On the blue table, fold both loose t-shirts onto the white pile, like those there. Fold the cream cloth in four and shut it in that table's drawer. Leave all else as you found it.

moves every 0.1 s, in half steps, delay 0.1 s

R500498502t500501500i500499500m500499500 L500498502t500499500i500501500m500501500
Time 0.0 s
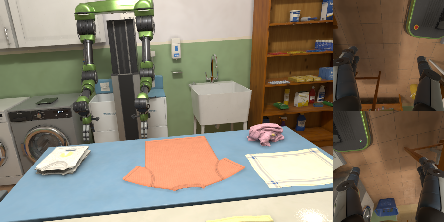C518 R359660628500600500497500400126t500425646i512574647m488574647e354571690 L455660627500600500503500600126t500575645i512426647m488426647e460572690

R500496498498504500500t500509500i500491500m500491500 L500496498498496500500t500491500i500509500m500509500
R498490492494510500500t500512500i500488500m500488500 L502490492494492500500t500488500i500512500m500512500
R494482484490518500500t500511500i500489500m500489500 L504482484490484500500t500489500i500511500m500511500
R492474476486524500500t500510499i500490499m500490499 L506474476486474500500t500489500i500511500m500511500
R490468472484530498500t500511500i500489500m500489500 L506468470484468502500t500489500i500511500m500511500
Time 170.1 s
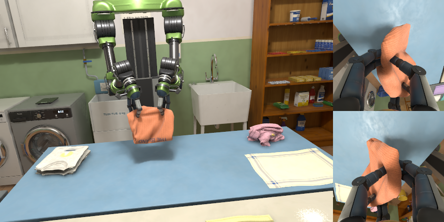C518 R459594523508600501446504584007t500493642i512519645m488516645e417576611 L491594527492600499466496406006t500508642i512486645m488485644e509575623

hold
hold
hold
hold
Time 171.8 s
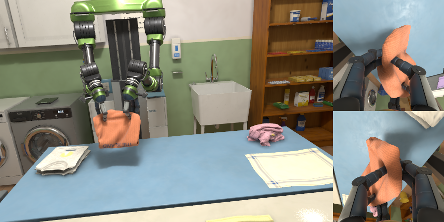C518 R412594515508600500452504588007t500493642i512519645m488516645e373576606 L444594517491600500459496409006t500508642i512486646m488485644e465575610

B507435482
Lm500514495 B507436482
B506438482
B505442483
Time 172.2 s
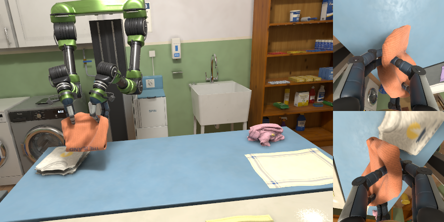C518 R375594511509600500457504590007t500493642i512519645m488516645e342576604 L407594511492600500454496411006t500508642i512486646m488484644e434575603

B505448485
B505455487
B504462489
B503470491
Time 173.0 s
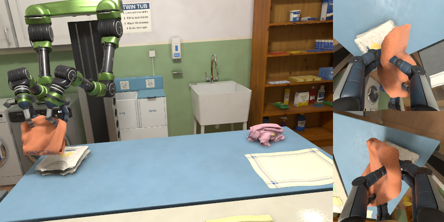C518 R336594510509600499462504593007t500493642i512519645m488516645e313576604 L368594508492600501449497414006t500508642i512485646m488484645e405575599

hold
hold
hold
hold
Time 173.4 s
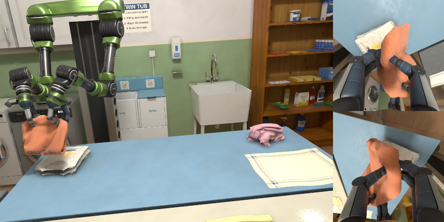C518 R338594510508600499462504593007t500493642i512519645m488516645e313576604 L370594508491600501449496414006t500508642i512485646m488484645e405575598

hold
hold
hold
hold
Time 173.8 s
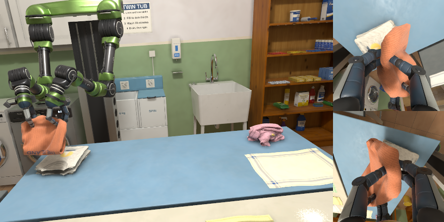C518 R337594510508600499462504593007t500493642i512519645m488516645e313576604 L369594508492600501449496414006t500508642i512485646m488484645e405575598

R502500508504498500500 L502500508504502500500
R504502516508494498500 L502502516508504500500
R507506526514490498500 L507506528514508502500
R509508534520486496500 L511510538520510502500
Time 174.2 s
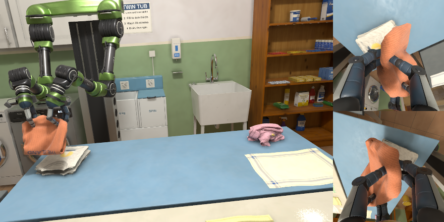C518 R338595511509600502461502592007t500493642i512519645m488516645e313576604 L369594509492600503448498415006t500507642i512485646m488484645e405575598

R511510540524484495500 L513512542524512501500
R513510542524484495500 L513512544524512501500
R511512542524484495500t500519489 L511510544526514501500
R511512542526482495500 L509510544526514501500
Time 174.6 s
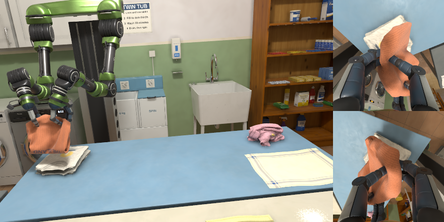C518 R340596517510598515453492588007t500494642i512519645m488516645e313575603 L371597516491598516443508418005t500507642i512485646m488484645e406575598

R509512542526482495500 L509510544526514501500
R507510542526482495500 L509512544526514503500
R507512542526482495500 L507512542526512503500
R507512540526484495500 L507512542526512501500i500520491
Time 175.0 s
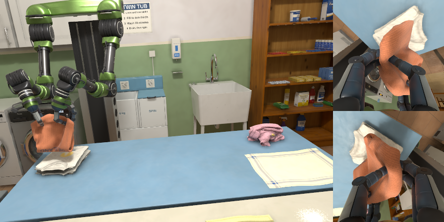C518 R341599524511595529444481581007t500494642i512519645m488517646e313575601 L373599523492595531437519425005t500507642i512485646m488484645e407575597

R505512540526484495500 L505512542526512501500
R503512538526486495500m500481492 L503512542526512503500t500481490
R501512540528488493500 L503512540528510503500
R501512540528490493500t500518490 L501512540528510505500m500515494
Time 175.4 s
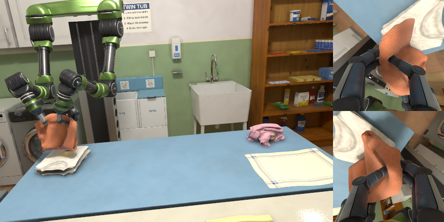C518 R342601530510589544437472572006t500495641i512520645m488517646e313574600 L373601529493589544432528433005t500506642i512485646m488484645e407574596

R499512538530492493500 L503512538530508505500
R501512538530492493500 L501512538530508505500i500521491
R501512538530492493500 L503514538530508505500
R501514538530492493500 L503514538528508505500
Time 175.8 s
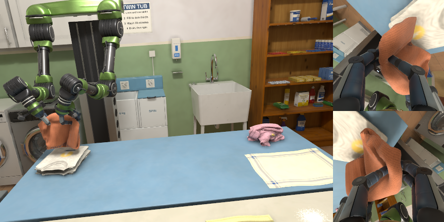C518 R342603537511581558433463564006t500495641i512520645m488517646e312573599 L373603536493581559428537441005t500506641i512484647m488484645e407574595

R501514538530492493500 L503514536528508505500
R499514536528494493500 L503512536528508505500
R501512532526494493500 L501510532526506503500
R501508528522494493500 L501510528522506503500
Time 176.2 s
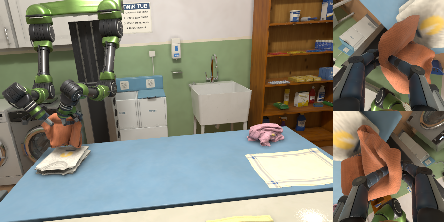C518 R343605543511570570429456555006t500495641i512520645m488517646e312573598 L374605541494570571425543451005t500505641i512484647m488484645e408573594

R501506522516496496500t500517491 L501508522518504502500
R500504516512496498500 L502506516514504502500
L502502510i500522490
hold
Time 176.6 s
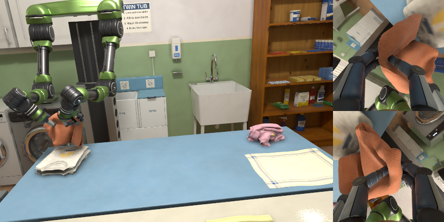C518 R343606546511563577426453549006t500496641i512520646m488517646e312572597 L374606545495563578423547457004t500505641i512484647m488484645e407573593

hold
hold
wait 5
R498500500 L500498500 B499500500
R498500496 L500498496 B497500500
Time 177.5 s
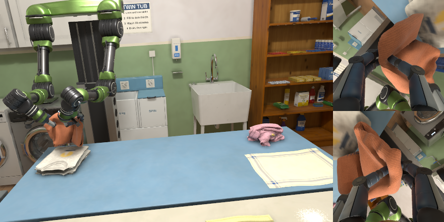C518 R343606546510562578426452548006t500496641i512520646m488517646e312572597 L374606545495562579423548458004t500505641i512484647m488484645e407573593

R498498492 L500498492 B495500500
R500498488 L500498488 B494500500
R500498484 L500498484 B492500500
R497498478 L499498478 B490500500
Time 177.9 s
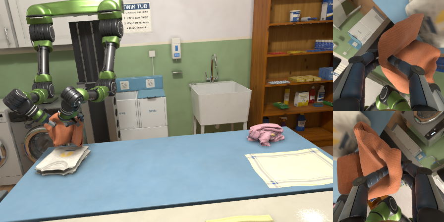C518 R343606547510562578426452548006t500496641i512520646m488517646e313571598 L374606546495562579423548458004t500505641i512484647m488484645e407572594

R497498474 L499500474 B489500500
R497498472 L499498470 B488500500
R497498468 L499498468 B487500500
R497498464 L499498466 B486500500
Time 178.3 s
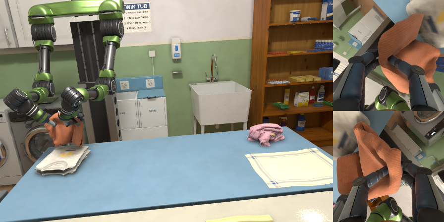C518 R343606547510562578426452548006t500496641i512520646m488517646e313569599 L374606546495561579423548458004t500505641i512484647m488484645e407569595

R497498462 L499498462 B485500500
R497498460 L499498460 B484500500
R497498460 L499498460 B484500500
R497498458 L499498458 B484500500
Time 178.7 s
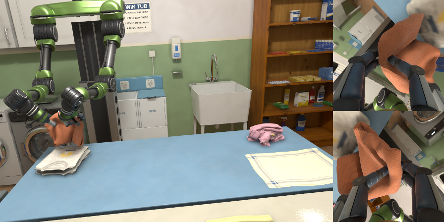C518 R343606548510562578426452548006t500496641i512520646m488517646e314564599 L374606547495561579423548458004t500505641i512484647m488484645e406565596

R497498456 L499498458 B483500500
R497498456 L499498456 B483500500
R497498460 L499498458 B484500500
R497498460 L499498460m500516493 B485500500
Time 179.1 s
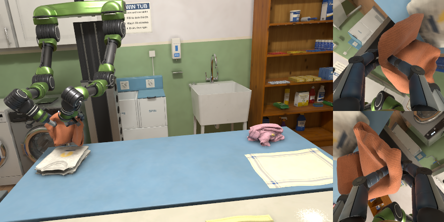C518 R343606548510562578426452548006t500496641i512520646m488517646e314558599 L374606547495561579423548458004t500505641i512484647m488484645e406559596

R497498460 L499500460 B485500500
R497498462 L501498464 B486500500
R497498466 L501498466 B487500500
R497498470 L501498470 B488500500
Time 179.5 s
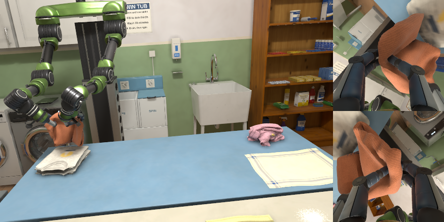C518 R343606548510562578426452548006t500496641i512520646m488517646e315551598 L374606547495561579423548458004t500505641i512484647m488484645e405552595

R497498474 L499498472 B490500500
R497498476 L499498476 B491500500
R498498480 L500498480 B493500500
R498498484 L502498484 B494500500
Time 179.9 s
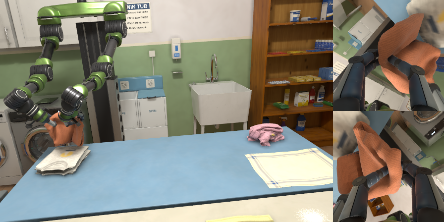C518 R343606547510562578426452548006t500496641i512520646m488517646e315543597 L374606546495561579423548458004t500505641i512484647m488484645e405545594

R498496490 L502496490 B496500500
L502498494
R498496500
hold
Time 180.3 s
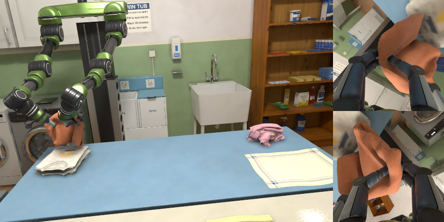C518 R343606547510562578426452548006t500496641i512520646m488517646e316539595 L374606546495562579423548458004t500505641i512484647m488484645e404541592

hold
hold
hold
hold
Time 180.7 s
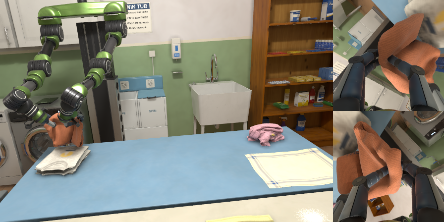C518 R343606546510562578426452548006t500496641i512520646m488517646e316539595 L374607545495562579423548458004t500505641i512484647m488484645e404541592

R500496506498502504500 L500496506498498496500
R500496506496504508500 L500496506496496492500
R500498506494508512500 L500498506494492488500
R500498508494510516500 L502498506492490484500
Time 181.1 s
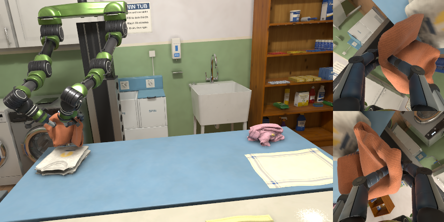C518 R343606546510563577428451549006t500496641i512520646m488517646e316542597 L374606545495563578425549456004t500505641i512484647m488484645e404544594

R500496508492512518500 L502496506492490482500
R500496506492512520500 L502498506490490480500
R500498506493512522500 L500498506489488478500
R502498504493512522500 L500498504489488478500
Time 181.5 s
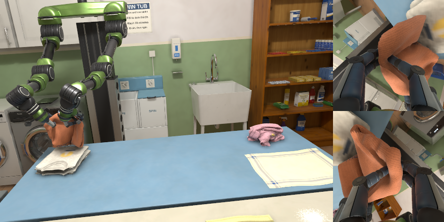C518 R343606547508567574437447556006t500496641i512520646m488517646e317548602 L374607545497567574432553449004t500505641i512484647m488484645e404550598

R502498504493512522500 L500498504491488478500
R502498504491512520500 L500496502492488480500
R500498504492512518500 L500498504492490482500
R500498504492510516500 L500498504492492484500
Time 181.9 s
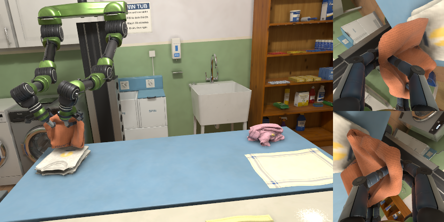C518 R343607547505571570447442562006t500496641i512520646m488517646e318552605 L374607545500571571443558442004t500505641i512484647m488484645e403553601

R500498504496508512500 L500498504494494488500
R500498502496506510500 L500498504496494490500
hold
hold
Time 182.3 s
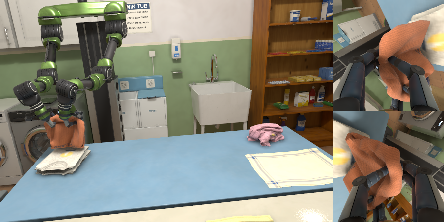C518 R343607547503573568454441566006t500496641i512520646m488517646e319553606 L374607545502573568449559438004t500505641i512484647m488484645e402554603

hold
hold
hold
B496500500
B483500500
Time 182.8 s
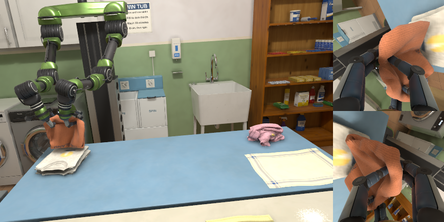C518 R343607547503573568455440566006t500496641i512520646m488517646e319554607 L374607545503573568450560438004t500505641i512484647m488484645e402554604

B467500501
B456500501
B452500501
B456500500
